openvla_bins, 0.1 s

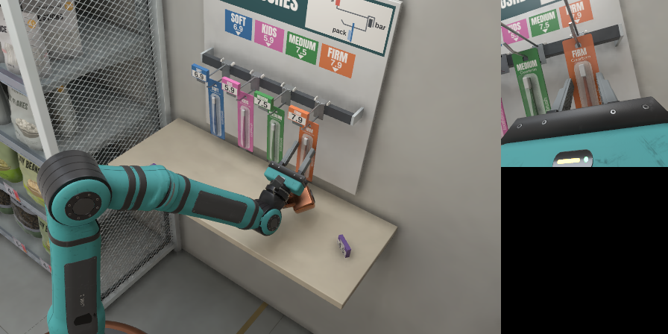R 148 -50 1409, 52 -84 17, 81 41 -43, 42. Camera 1111, 4 -76 -65

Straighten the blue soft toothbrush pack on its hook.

129 127 129 128 128 128 97
